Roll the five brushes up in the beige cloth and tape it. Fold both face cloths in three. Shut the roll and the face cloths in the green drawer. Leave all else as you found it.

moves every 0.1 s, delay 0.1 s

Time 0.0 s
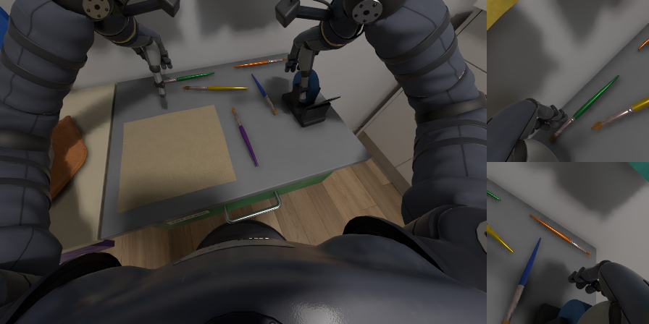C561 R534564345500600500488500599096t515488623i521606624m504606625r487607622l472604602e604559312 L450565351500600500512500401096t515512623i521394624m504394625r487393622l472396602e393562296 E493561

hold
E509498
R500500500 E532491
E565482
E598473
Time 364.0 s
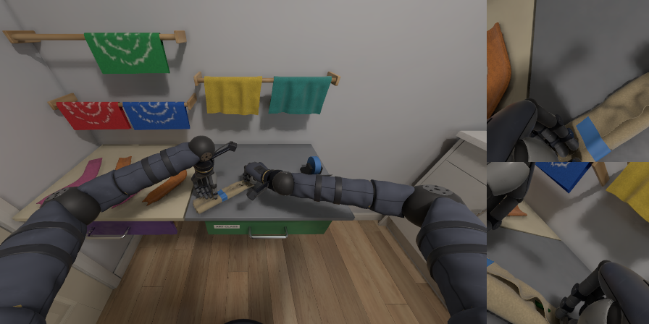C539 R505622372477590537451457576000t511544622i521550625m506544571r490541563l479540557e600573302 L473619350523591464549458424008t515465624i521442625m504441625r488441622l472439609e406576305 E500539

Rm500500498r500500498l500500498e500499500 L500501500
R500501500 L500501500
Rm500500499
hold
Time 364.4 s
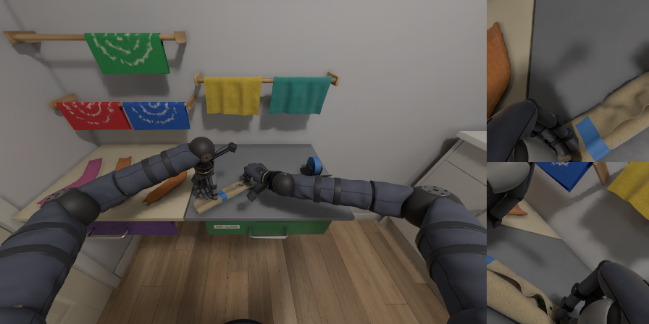C539 R505623372477590537451457576000t511545622i521550625m506544569r490541561l479540555e599573302 L473620350523591464549458424008t515465624i521442625m504441625r488441622l472439609e406576305 E500539

hold
L500500500
L500501500
hold
R501501500 L500502500
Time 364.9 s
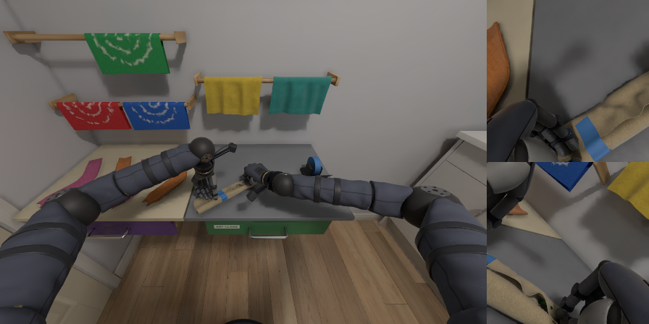C539 R505623372477590537451457576000t511545622i521550625m506544568r490541561l479540555e599573302 L473620350523591464549458424008t515465624i521442625m504441625r488441622l472439609e406577305 E500539

Rt502505499i500493498 L500502500
R502501501t504511497i501487495m500500499r499501499
R503500501t504515495i501482492m500500497r500501498l500501498
R504500501i498487494r500500497
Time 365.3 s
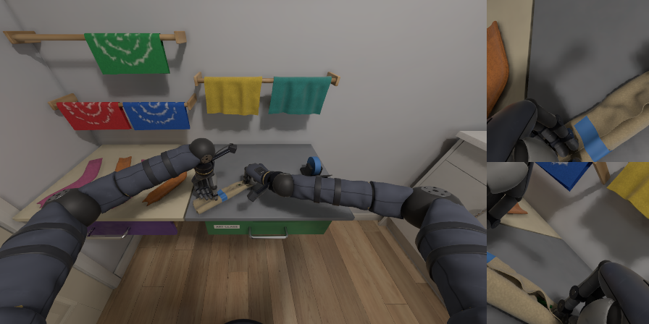C539 R505624372477590537451457576000t511551621i522542623m506544567r490541560l479540554e600573302 L473621350523591464549458424008t515465624i521442625m504441625r488441622l472439609e406577305 E500539

R503500502t504510496i499491495m500500497r500501497l500501498
R503500502t507510497i503490495m500500497l500501498
R502500501i503490495m500500497r500501498
Rm500501497r500501498
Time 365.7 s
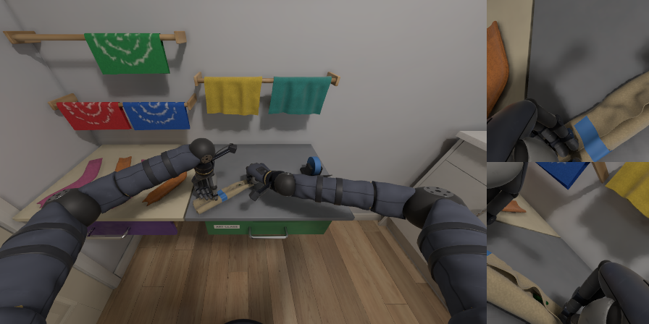C539 R507624373477590537452457576000t508550621i518541622m506545565r490542557l478542552e601573301 L473621350523591464549458424008t515465624i521442625m504441625r488441622l472439609e406577305 E500539

Rt509511497i502491495l500500499
hold
hold
hold
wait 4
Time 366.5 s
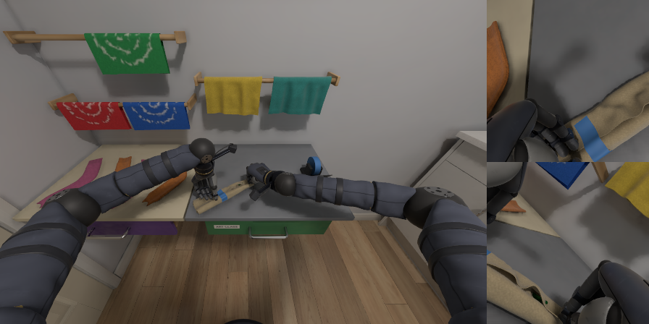C539 R507624373477590537451457576000t508550622i519541621m506546563r490543556l478542551e601573301 L473621350523591464549458424008t515465624i521442625m504441625r488441622l472439609e406577305 E500539

R500497500499500500500
R498495500498500499500t509505498i501497498m500499501r500499502l501500501
R496491499496500497500t507493501i498509502m500499503r500499504l501499503
R494489498494500496500t506484503i497518504m500498506r500498508l501498507e491472511
R491490496493500495500t505483503i497519504l500498505e489472511
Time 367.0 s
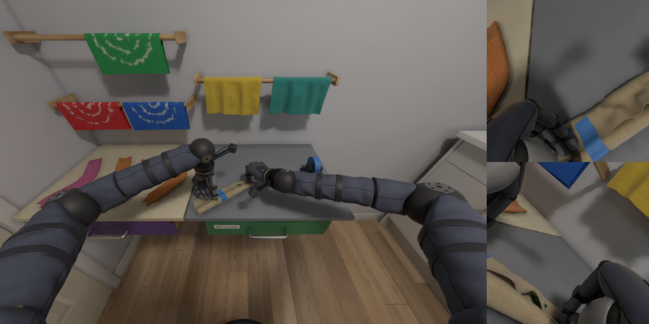C539 R506621372479592532451461578000t508550621i519542621m506545565r490542559l479541553e598566304 L473621350523591464549458424008t515465624i521442625m504441625r488441622l472439609e406577305 E500539

R489493494492500495500t505484504m500500506
R488495493493500495500t506490502m500500505r500500502l500500502
R487497492493500495500m500499504r500500502 L500501499
R487498492493500496500t502499500i499501500m500500502
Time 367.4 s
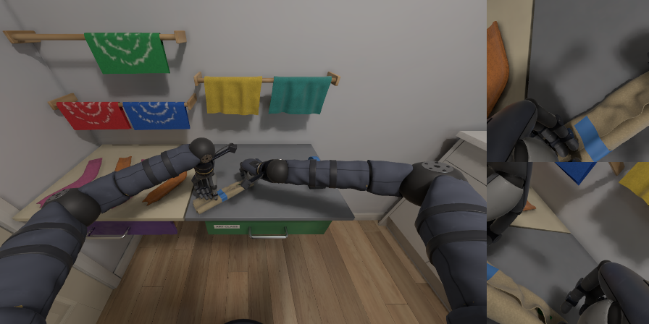C539 R501619369486596522448474581004t513533624i516560625m506544573r490541565l478539558e592558308 L473620350523591464549458424008t515465624i521442625m504441625r488441622l472439609e406577305 E500539

R487498492494500496500m500500501l500500501
R488499492495500496500
R490500493495500497500
R493502496496500498500
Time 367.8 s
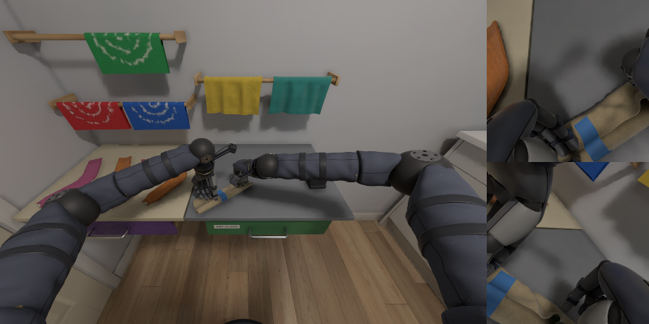C539 R496618365491599514447484583004t515533624i515561625m506544575r490540566l478539559e586555311 L473621350523591464549458424008t515465624i521442625m504441625r488441622l472439609e406577305 E500539

R496504498497500498500 Li500499500
R498505499498500498500
R498505499498500499500
R498505499
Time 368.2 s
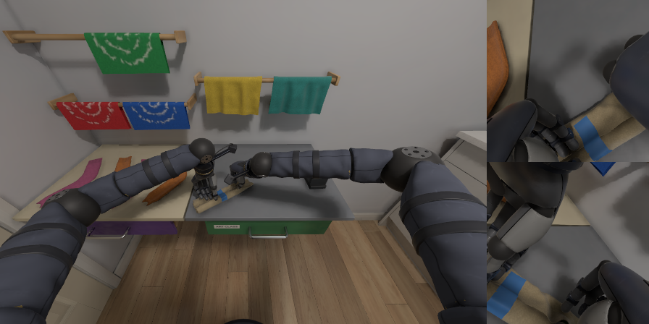C539 R494620364494599509447489584004t515533624i515561625m506544575r490540566l478539559e584554312 L473621350523591464549458424008t515465624i521441625m504441625r488441622l472439609e406577305 E500539

R499504499499500499500
R499503499499500499500
R499502500
Rt501505499i501495499m500500499r500500499l501500499e498498500
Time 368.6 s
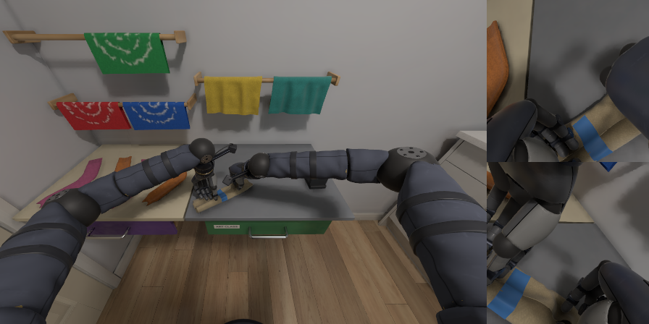C539 R494621364495600508447491584004t515533624i515561625m506544575r490540566l478539559e583555312 L473621350523591464549458424008t515465624i521441625m504441625r488441622l472439609e406577305 E500539

Rt501509498i501491498m500500497r500500497l501500497
hold
Rm500500497r500500497l501500497
Rt500501500i500499500m500500497r500500497l500500498
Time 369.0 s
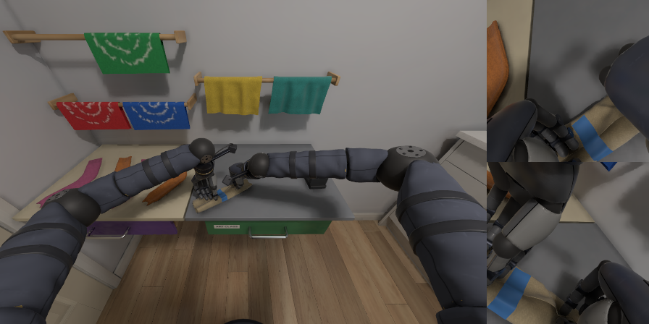C539 R494621364495600508447491584000t515539623i516554624m506544572r490540563l479539557e582554312 L473620350523591464549458424008t515465624i521441625m504441625r488441622l472439609e406577305 E500539

Rt500500501i500501500m500500497l500500498
Rt500499500m500500497r499501498l500501499 Lt499500500
Rt500499500m500500499r499501500l500501500
Rt500499500i499502501m500500501r500500501l500500501
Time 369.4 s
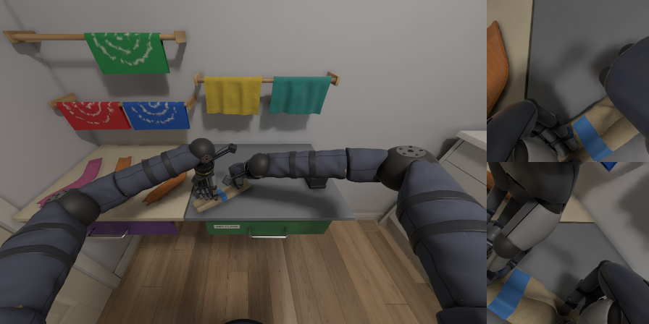C539 R494621364495600508447491584000t515538623i516555624m506544568r490541560l479540554e582554312 L473620350523591464549458424008t515465624i521441625m504441625r488441622l472439609e406577305 E500539

Rr500500502l500499502
R500501499500501500500t500499501m500499502r500500502 L500500500500501500500
R500500497500502500500m500500502r500500502l500500502 L500500499500502500500t500500501
R501500495500503500500i500501500m500500502r500500502 L499500498500503500500
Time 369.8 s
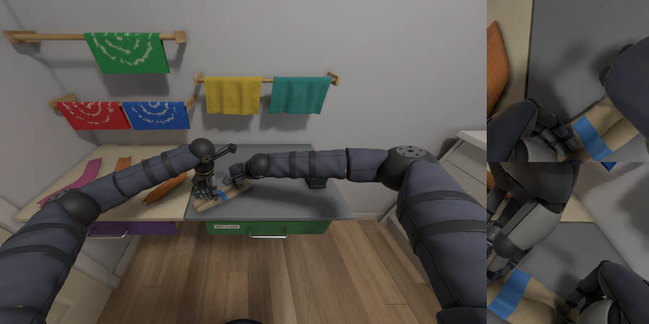C539 R494622364495600508447491585000t515537624i516557625m506543570r490541562l478539556e583554312 L473620350523591464548458423008t515465624i521441625m504441625r488441622l472439609e406577305 E500539

R502501493500505500500m500500502 L499500497500505500500
R502501491500506500500l501500501 L499501496500506500500
R502500490500507500500i500499500r500500501 L500501495500507500500t500500499
R502501490499508499500m500500501 L500500495500508500500
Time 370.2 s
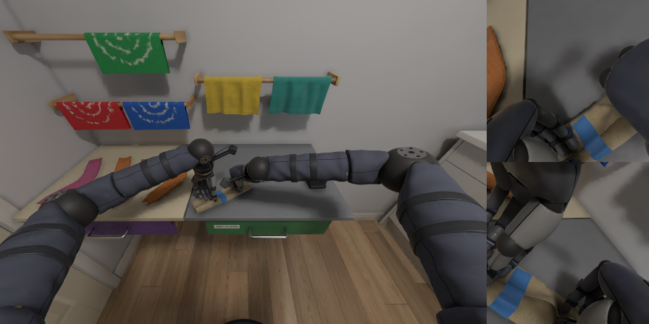C539 R494622361496600508454491588000t515537624i516558625m506543572r490541564l479540558e583555312 L473621348520591463542458420008t515465625i521441625m504441625r488441622l472439609e405577304 E500539

R502501490499508499500 L499500496500508500500i500501500
R501500489500507500500 L499500496500507500500
R501500489500507500500l500500501 L500500495500507500500
R502501490500507500500e497498501 L500500495500507500500
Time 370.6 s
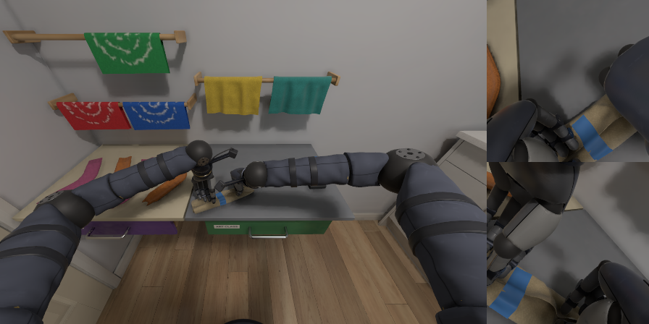C539 R495622356497600508464491593000t515537624i516557625m506543573r490541565l479540558e583556312 L472621346515591461532458415008t515465624i521442625m504441625r488441622l472439609e403577303 E500539

R501501490500507500500 L500500496500507500500
R501500490500507500500 L500500496500507500500
R501500489500507500500 L500500496500507500500
R501500490500507500500 L500500496500507500500
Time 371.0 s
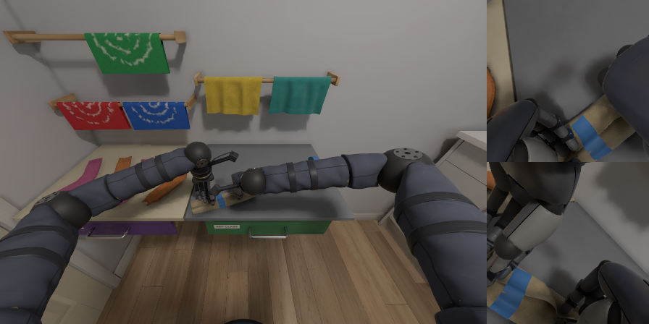C539 R496622352497600508475491596000t515537624i516557625m506543573r490541565l479540559e582556313 L472621344511591459523458412008t515465624i521442625m504441625r488441622l472439609e402577303 E500539

R501500490500507499500 L500500496500507500500
R501500489500507499500 L500500496500507500500
R501500489500507500500 L500500496500507500500
R501500490500507500500 L500500495500507500500
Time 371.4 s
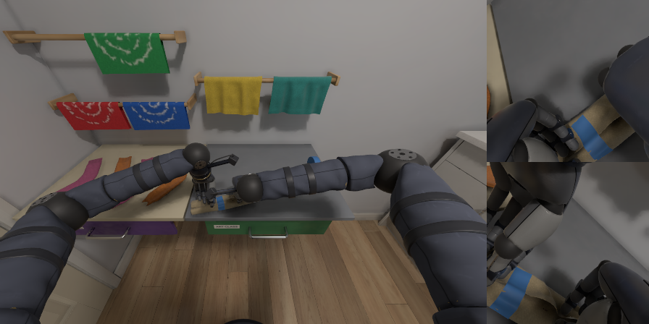C539 R496622347499600509485491598000t515537624i516557625m506543573r490541565l479540559e580557313 L472621343506591458514458410008t515465624i521442625m504441625r488441622l472439609e401577302 E500539

R500500490500507500500 L501500495500507500500
R500500490500507500500 L501500496500507500500
R500500491500506500500 L500500497500507500500
R500500493499505500500 L500500497500505500500
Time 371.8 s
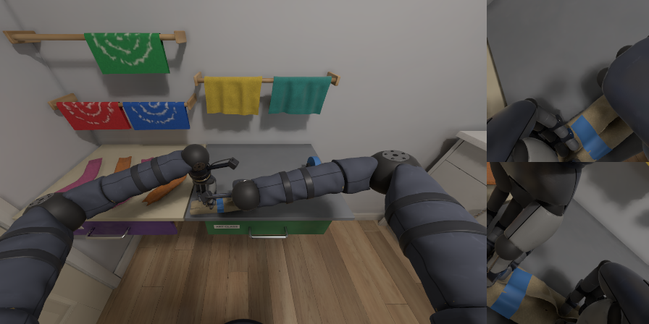C539 R497622343499600509496491599000t515537624i516557625m506543573r490541565l479540559e577558314 L472621341502591458504458409008t515465624i521442625m504441625r488441622l472439609e400577301 E500539

R500500495499504499500 L500500498500503500500
R500501497
L500500499
hold
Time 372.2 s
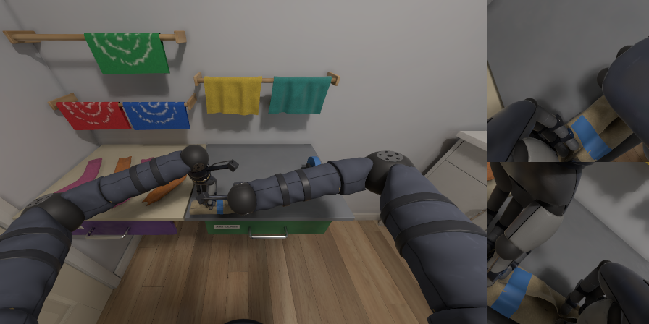C539 R497622341500600508500492600000t515537624i516557625m506543573r490541565l479540559e576559314 L472621340500591458500458409008t515465624i521442625m504441625r488441622l472439609e400577301 E500539

R501500500
hold
hold
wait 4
R500499500 L500498500t500503500i500497500m500497500r500497500l500497500
